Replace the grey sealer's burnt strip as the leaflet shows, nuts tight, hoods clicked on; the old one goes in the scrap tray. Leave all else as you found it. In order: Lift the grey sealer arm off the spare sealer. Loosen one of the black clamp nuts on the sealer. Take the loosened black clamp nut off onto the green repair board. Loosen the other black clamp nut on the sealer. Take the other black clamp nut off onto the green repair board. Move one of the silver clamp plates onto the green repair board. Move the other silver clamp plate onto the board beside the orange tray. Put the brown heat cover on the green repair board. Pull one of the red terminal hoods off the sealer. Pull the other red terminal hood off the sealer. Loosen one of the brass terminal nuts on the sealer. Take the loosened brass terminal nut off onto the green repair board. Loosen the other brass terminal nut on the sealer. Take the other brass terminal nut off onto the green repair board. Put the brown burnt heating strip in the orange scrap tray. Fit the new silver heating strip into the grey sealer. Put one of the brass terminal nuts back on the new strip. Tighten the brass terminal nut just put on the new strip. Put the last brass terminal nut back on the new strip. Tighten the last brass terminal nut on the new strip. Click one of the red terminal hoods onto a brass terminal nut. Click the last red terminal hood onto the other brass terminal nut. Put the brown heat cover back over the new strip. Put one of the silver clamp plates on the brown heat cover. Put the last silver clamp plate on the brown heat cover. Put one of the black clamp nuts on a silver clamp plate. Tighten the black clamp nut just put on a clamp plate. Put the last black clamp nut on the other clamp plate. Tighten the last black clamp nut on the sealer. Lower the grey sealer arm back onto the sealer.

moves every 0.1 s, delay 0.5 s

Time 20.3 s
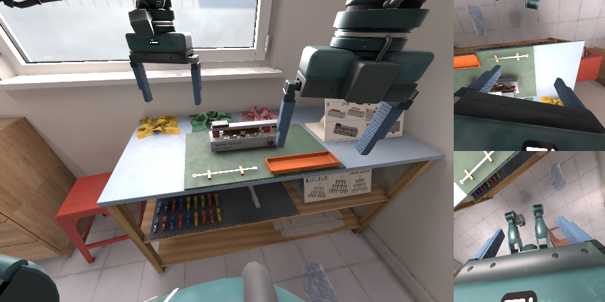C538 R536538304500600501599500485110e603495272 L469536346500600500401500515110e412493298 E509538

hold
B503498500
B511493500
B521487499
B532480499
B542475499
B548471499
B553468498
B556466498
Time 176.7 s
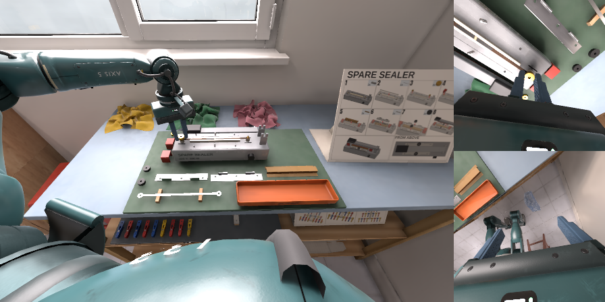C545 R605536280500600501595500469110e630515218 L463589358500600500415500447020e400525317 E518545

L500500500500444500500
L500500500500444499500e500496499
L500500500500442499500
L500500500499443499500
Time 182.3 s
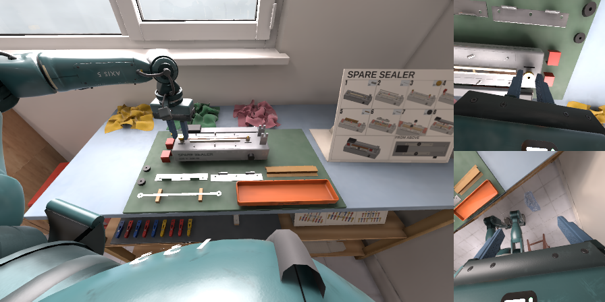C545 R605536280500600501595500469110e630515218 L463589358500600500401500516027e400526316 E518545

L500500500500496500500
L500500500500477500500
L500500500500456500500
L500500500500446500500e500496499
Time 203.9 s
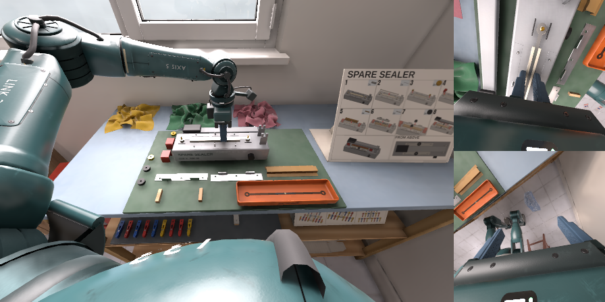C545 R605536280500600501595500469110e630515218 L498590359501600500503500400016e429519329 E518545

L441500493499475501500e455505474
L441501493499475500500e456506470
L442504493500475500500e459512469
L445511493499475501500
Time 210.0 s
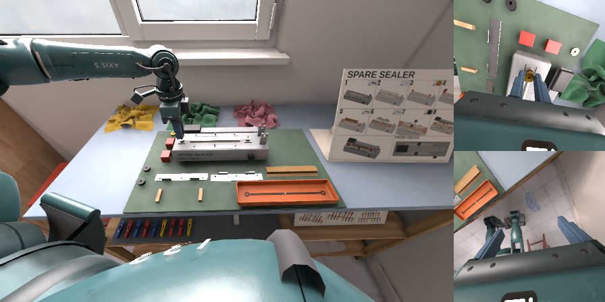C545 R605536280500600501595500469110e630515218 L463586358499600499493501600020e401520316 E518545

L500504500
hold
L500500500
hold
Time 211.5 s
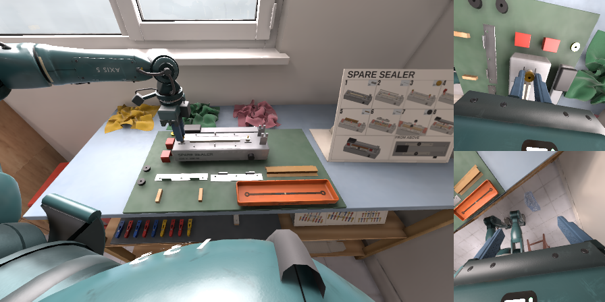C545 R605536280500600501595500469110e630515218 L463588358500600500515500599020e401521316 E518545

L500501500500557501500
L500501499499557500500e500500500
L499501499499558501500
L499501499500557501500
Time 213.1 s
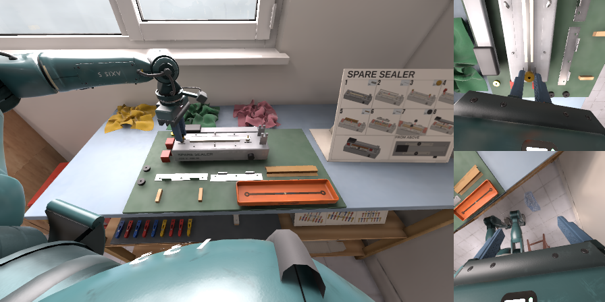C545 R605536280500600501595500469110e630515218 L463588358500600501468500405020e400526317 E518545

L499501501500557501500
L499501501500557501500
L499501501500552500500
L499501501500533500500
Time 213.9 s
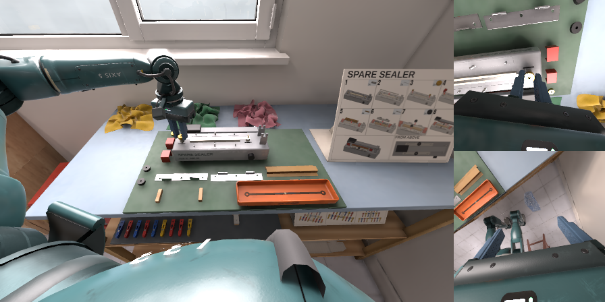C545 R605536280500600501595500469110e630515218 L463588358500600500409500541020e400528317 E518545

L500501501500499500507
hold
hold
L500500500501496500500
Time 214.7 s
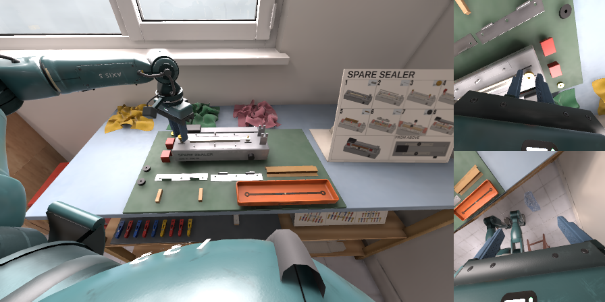C545 R605536280500600501595500469110e630515218 L463589358500600500419500558027e400528317 E518545

L500500500500447499500
L500499500501447499500
L500500500500447500500
L500500500500448500500
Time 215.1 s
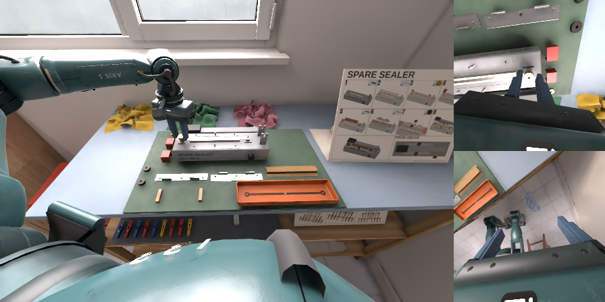C545 R605536280500600501595500469110e630515218 L463589358499600500402499522027e400528317 E518545

L500500500500447500500e501496500
L500500500501446500500
L500500500501447500500
L500500500501447499500
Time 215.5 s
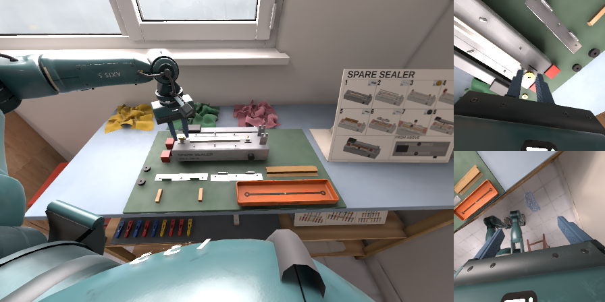C545 R605536280500600501595500469110e630515218 L463589358499600501415500448027e400527317 E518545

L500500500500448499500e501497500
L500500500500447500500
L501499500500447500500
L500500500500447500500e501497500
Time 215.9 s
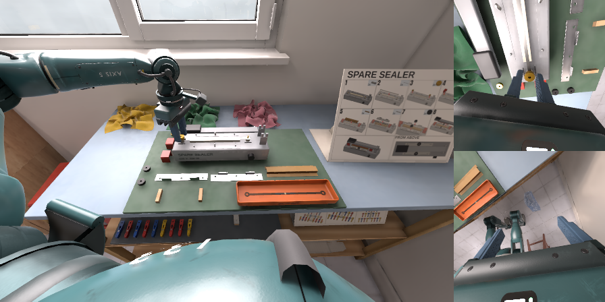C545 R605536280500600501595500469110e630515218 L463589358499600500477500403027e400526317 E518545

L500500500501447500500
L501500500501446500500
L500500500500447500500
L500500500500447499500e501497500
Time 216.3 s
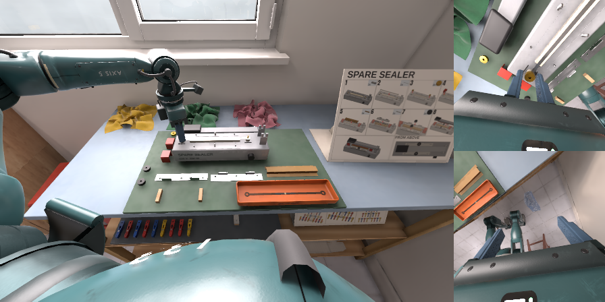C545 R605536280500600501595500469110e630515218 L463589358499600500551501414027e400525317 E518545

L500500500500447500500
L500500500501447500500
L500501500501447500500e500496499
L500500500500448500500
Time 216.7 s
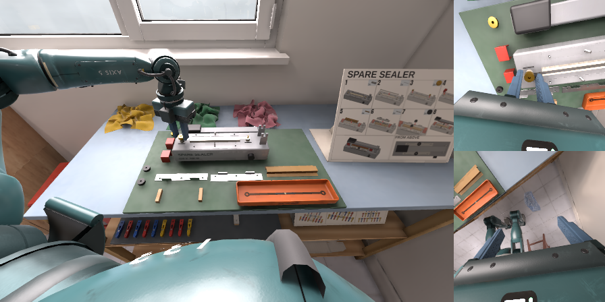C545 R605536280500600501595500469110e630515218 L463588358499600500597501475027e401524317 E518545

L501499500500447499500
L500500500500447499500
L500500500500447500500e500496499
L500500500500450500500
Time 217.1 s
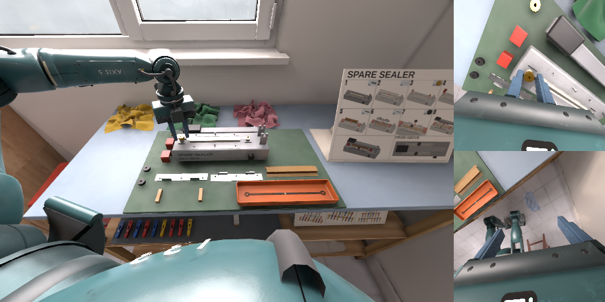C545 R605536280500600501595500469110e630515218 L463589358499600500587501549027e401524317 E518545

L500500500500468500500
hold
hold
L500500500500500500473
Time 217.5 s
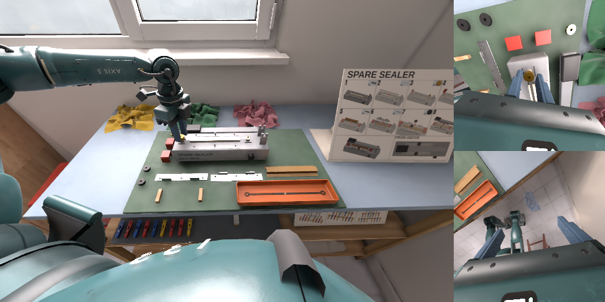C545 R605536280500600501595500469110e630515218 L463589358500600500527500596027e401523316 E518545

hold
hold
hold
L500500500500504500500
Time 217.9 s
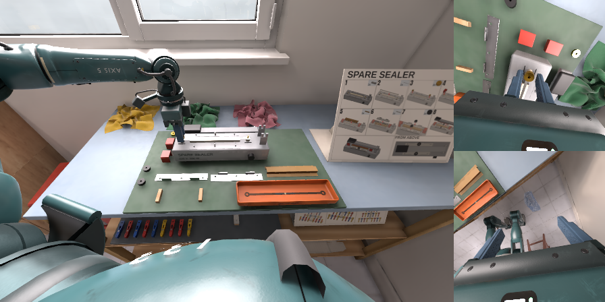C545 R605536280500600501595500469110e630515218 L463589358500600500490500599027e401521316 E518545

L500500500500522500500
L500500500500541500500
L500500500500551500500e500500500
L500500500500553500500
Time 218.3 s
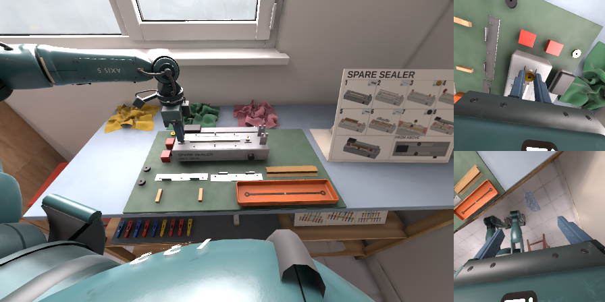C545 R605536280500600501595500469110e630515218 L463589358500600500490500599020e401522316 E518545

L500500500500552501500
L500500500500552501500
L500500501500553500500
L500500501499553500500e500500500
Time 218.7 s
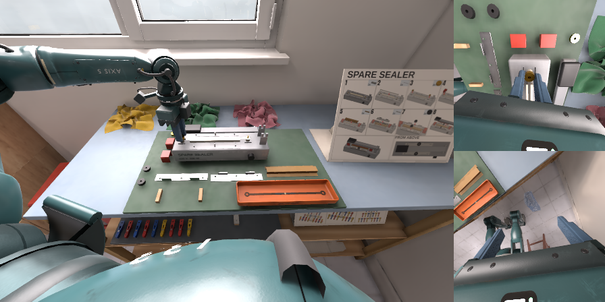C545 R605536280500600501595500469110e630515218 L463589358500600500530500595020e401522316 E518545

L500500501500554500500
L500500501500554500500
L500500501500553501500
L500500501500553501500e500499500
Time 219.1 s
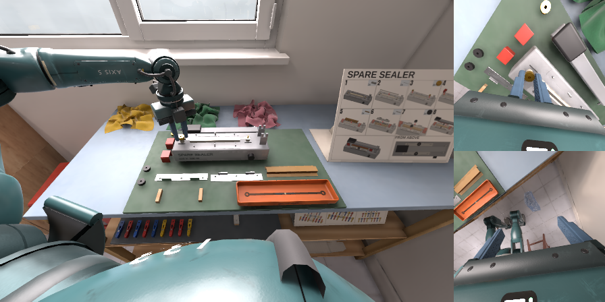C545 R605536280500600501595500469110e630515218 L463589358499600500588501548020e401523317 E518545

L500500501500554500500
L501500501500553500500
L501500501500553500500
L501500501500552500500
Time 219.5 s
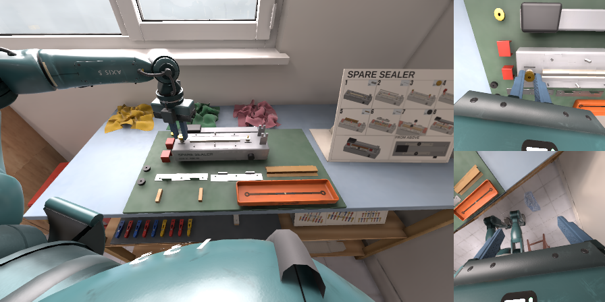C545 R605536280500600501595500469110e630515218 L463589358499600499596500472020e401524317 E518545

L501500501500553500500e500500500
L501500500500554500500
L501500500500554500500
L501500500499553500500
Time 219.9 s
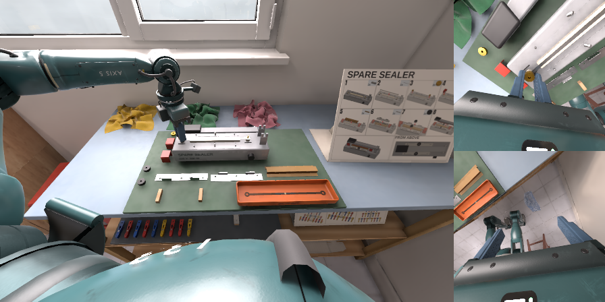C545 R605536280500600501595500469110e630515218 L463589358499600500549500413020e401525317 E518545

L501500500499553500500
L501500500499553500500e500499500
L501500500500554500500
L501500500500553500500
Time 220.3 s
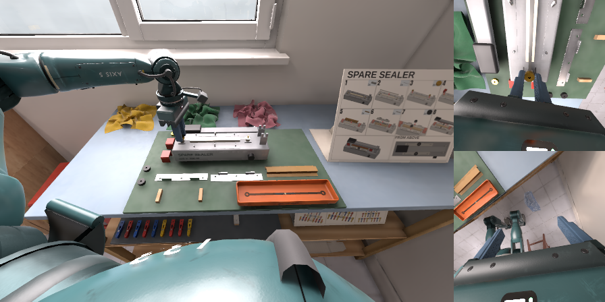C545 R605536280500600501595500469110e630515218 L463589358499600501464500407020e400526317 E518545

L501500500499553500500
L500500500499553500500
L500500500500553501500e502499501
L500500500500549501500
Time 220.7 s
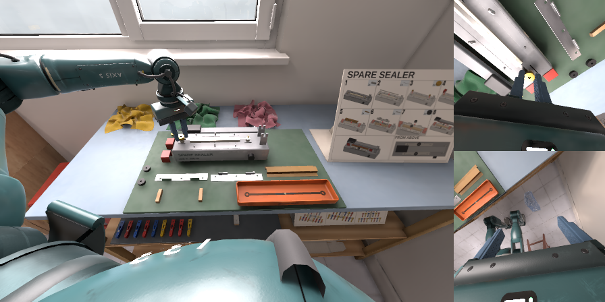C545 R605536280500600501595500469110e630515218 L463589358499600500413500450020e400527317 E518545

L500500500500531500500
L500500500500512500500
hold
hold
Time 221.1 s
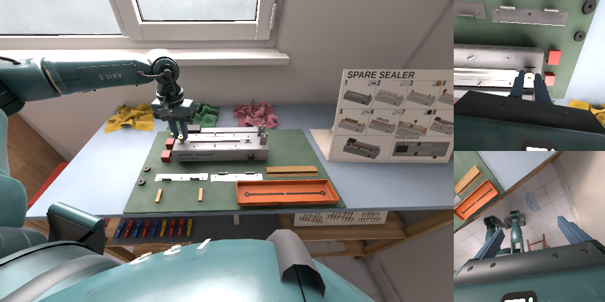C545 R605536280500600501595500469110e630515218 L463589358500600500403500526020e400528317 E518545

L500500500500500500510
L500500500500500500507
hold
hold
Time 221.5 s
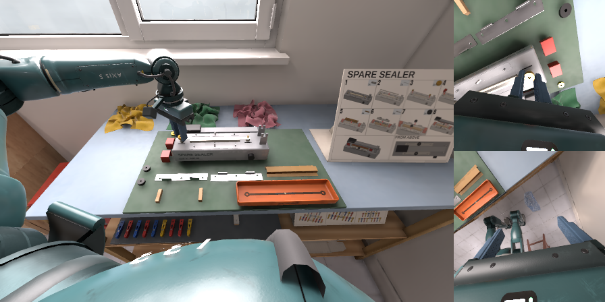C545 R605536280500600501595500469110e630515218 L463589358500600500419499559020e400528317 E518545

L500500500500496500500
L500500500500478500500
L500500500500459500500
L500500500500450500500e502497501
L500500500500448500500
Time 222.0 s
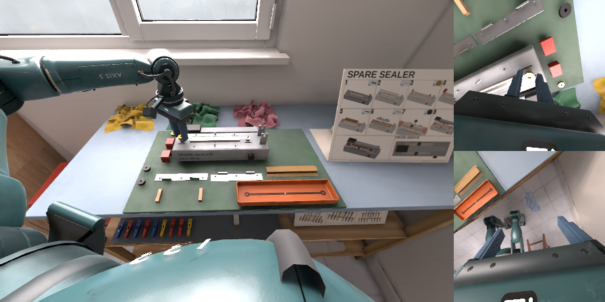C545 R605536280500600501595500469110e630515218 L463589358500600500420500559027e400528317 E518545

L500500500501446499500
L500500500501447500500
L500500500500447500500e501496500
L500500500500447500500
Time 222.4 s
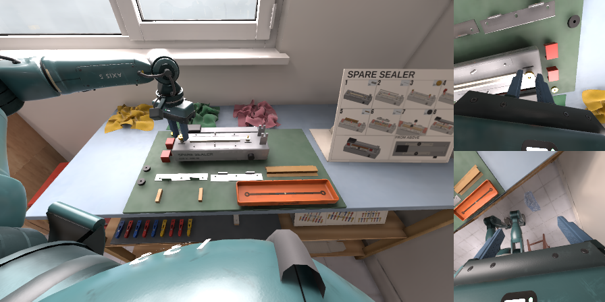C545 R605536280500600501595500469110e630515218 L463589358499600500405499532027e400528317 E518545

L500500500501447499500
L500500500501447499500
L500500500500447500500e501496500
L500500500500446500500
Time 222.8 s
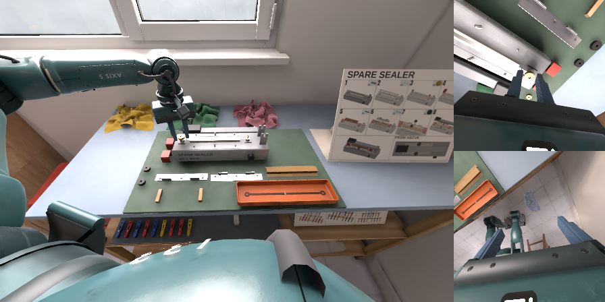C545 R605536280500600501595500469110e630515218 L463589358499600501410500457027e400528317 E518545

L500500500500447500500
L500500500500448499500
L500500500501448500500e501497500
L500500500501447500500
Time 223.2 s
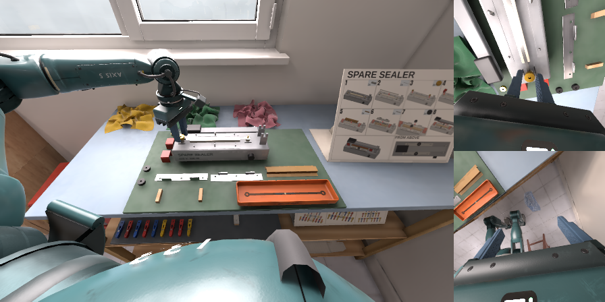C545 R605536280500600501595500469110e630515218 L463589358499600501475500403027e400526317 E518545

L501500500500447500500
L500500500500447499500e501497500
L500500500500446500500
L500499500501447500500
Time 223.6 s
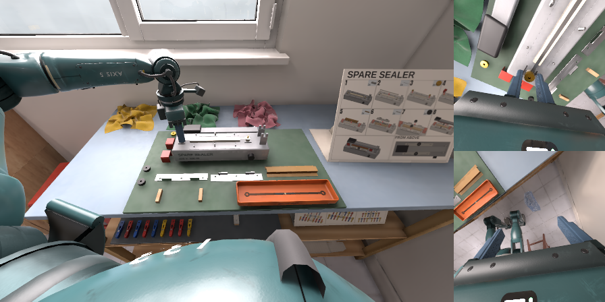C545 R605536280500600501595500469110e630515218 L463589358499600500541500409027e400526317 E518545

L500500500501448500500e500496499
L500500500500447500500
L500500500500447500500
L500500500500447500500
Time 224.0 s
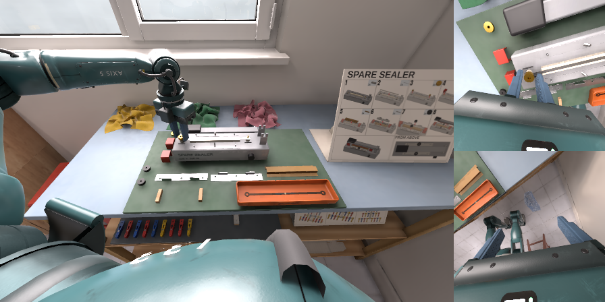C545 R605536280500600501595500469110e630515218 L463589358499600500593501464027e401525317 E518545

L500500500501447499500e500496499
L500500500501447499500
L500500500500447500500
L500500500500451500500
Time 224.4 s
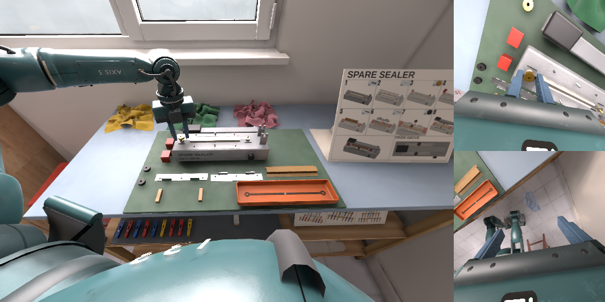C545 R605536280500600501595500469110e630515218 L463589358499600500592501540027e401523317 E518545

L500500500500470500500
L500500500500489500500
L500500500
L500500500500500500473
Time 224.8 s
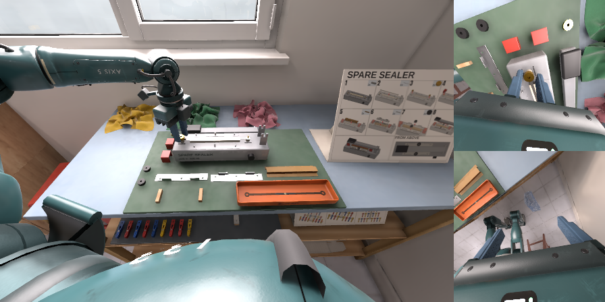C545 R605536280500600501595500469110e630515218 L463589358500600500537500593027e401522316 E518545

hold
hold
hold
L500500500500504500500
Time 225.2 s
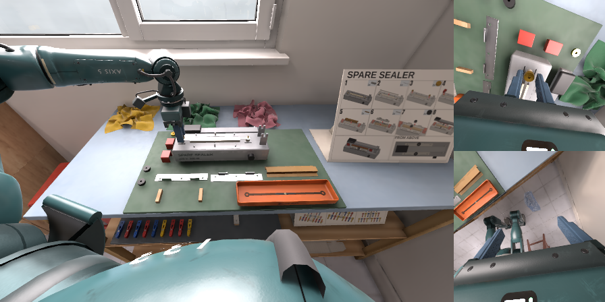C545 R605536280500600501595500469110e630515218 L463589358499600500491500600027e401522316 E518545

L500500500500521500500e500497499
L500500500500541500500
L500500500499551500500
L500500500499553500500
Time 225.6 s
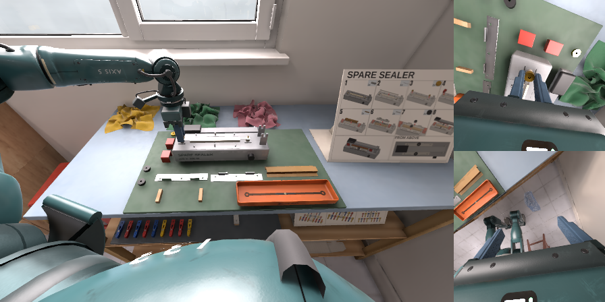C545 R605536280500600501595500469110e630515218 L463589358499600500491500600020e401522316 E518545

L500500500500553500500
L500500500500553500500
L500500501500553500500e500500500
L500500501500554501500
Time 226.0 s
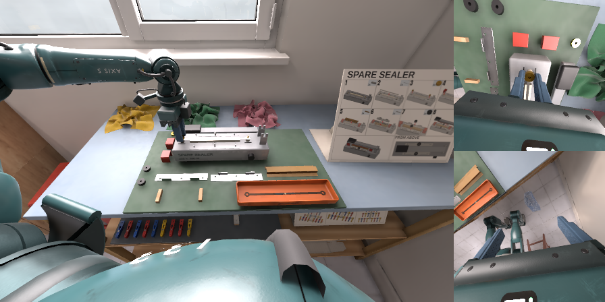C545 R605536280500600501595500469110e630515218 L463589358500600500521500598020e401522316 E518545

L500500501500554501500
L500500501500553500500
L500500501500553500500e500501500
L500500501500552500500
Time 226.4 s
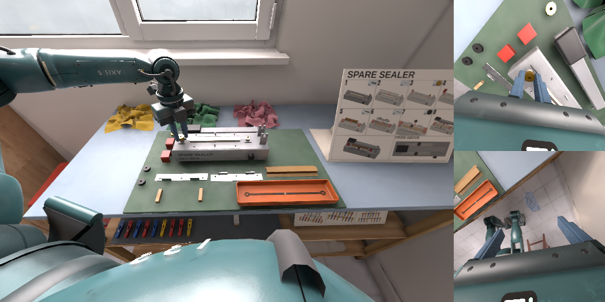C545 R605536280500600501595500469110e630515218 L463589358500600500583501555020e401524317 E518545

L500500501500553500500
L501500501500553500500
L501500501500554500500e500499500
L501500501500554500500
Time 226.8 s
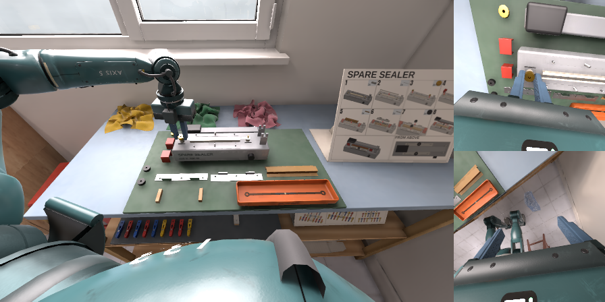C545 R605536280500600501595500469110e630515218 L463589358499600500598501480020e401525317 E518545

L501500501500553500500
L501500500500553500500
L501500500500553500500
L501500500500553500500e500500500
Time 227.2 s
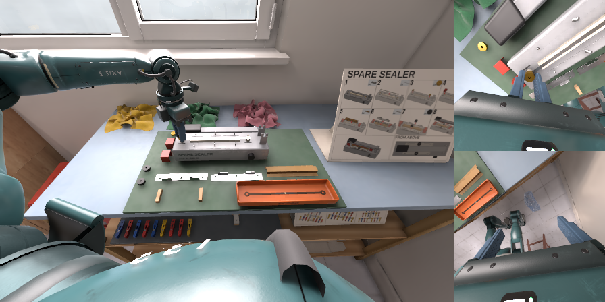C545 R605536280500600501595500469110e630515218 L463589358499600500548500412020e401525317 E518545

L501500500499553500500
L501500500499553500500
L501500500500553500500
L501500500500553500500
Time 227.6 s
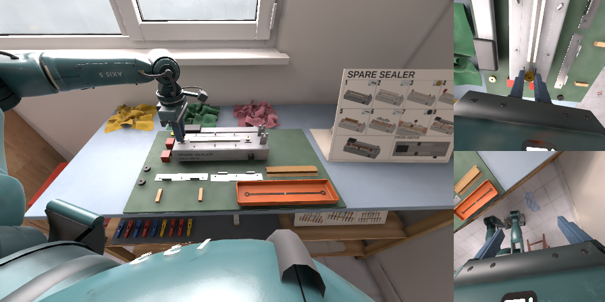C545 R605536280500600501595500469110e630515218 L463589358499600500482500402020e400526317 E518545

L500500500500553500500e500500500
L500500500499552500500
L500500500499554501500
L500500500500550501500
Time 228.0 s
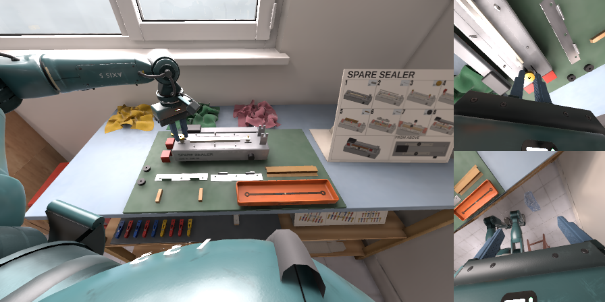C545 R605536280500600501595500469110e630515218 L463589358499600500418500443020e400527317 E518545

L500500500500531500500
L500500500500512500500
hold
hold
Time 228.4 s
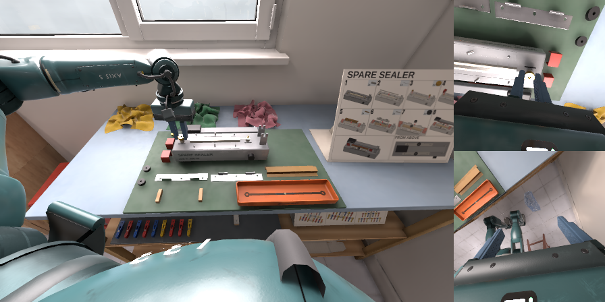C545 R605536280500600501595500469110e630515218 L463589358500600500401500516020e400528317 E518545

L500500500500499500510
L500500500500499500507
hold
hold
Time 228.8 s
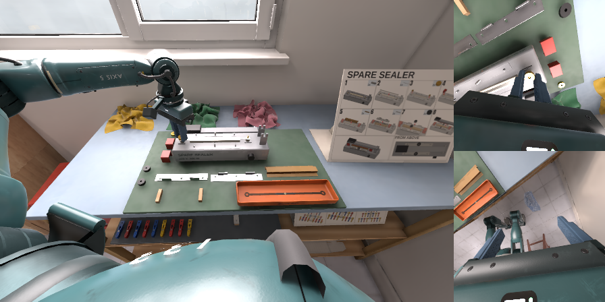C545 R605536280500600501595500469110e630515218 L463589358500600500420500560020e400529317 E518545

L500500500500497500500
L500500500500479500500e501496500
L500500500500459500500
L500499500501449500500
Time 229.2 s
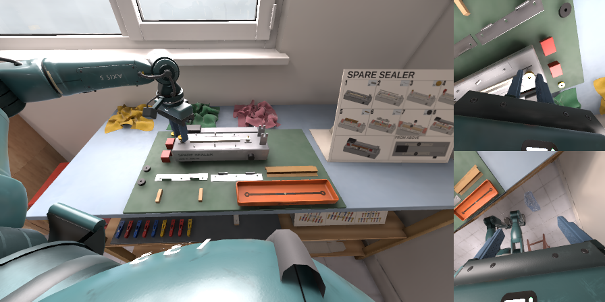C545 R605536280500600501595500469110e630515218 L463589358500600500420500560027e400529317 E518545

L500500500500448500500
L500500500500447500500e501497500
L500500500500447499500
L500500500501447499500
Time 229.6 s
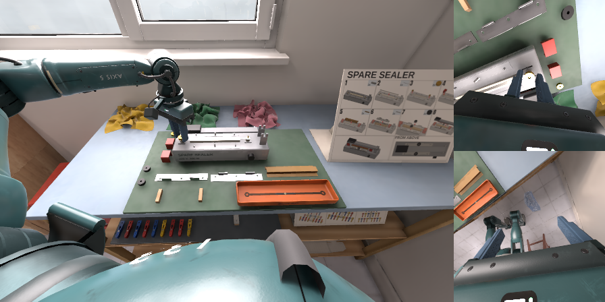C545 R605536280500600501595500469110e630515218 L463589358500600500413500549027e400528317 E518545

L500500500501447500500e499497499
L500500500500448500500
L500500500500447500500
L500501500500447500500
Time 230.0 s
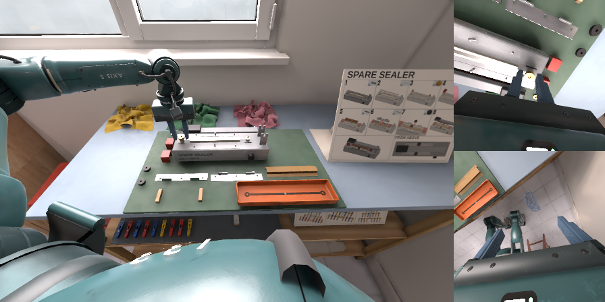C545 R605536280500600501595500469110e630515218 L463589358499600500403499476027e400527317 E518545

L500500500500447500500e501496500
L500500500501447500500
L500499500501448500500
L500500500500448499500
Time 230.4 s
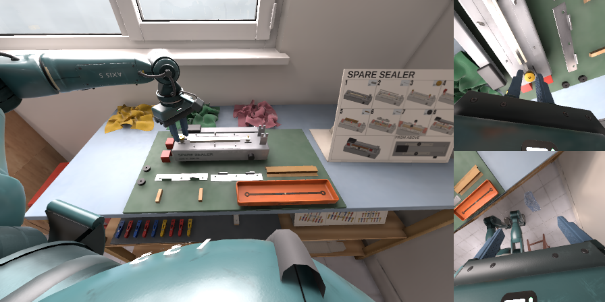C545 R605536280500600501595500469110e630515218 L463589358499600500447500415027e400526317 E518545

L500500500500447499500e500496499
L500500500501448500500
L501500500501448500500
L500500500500447500500
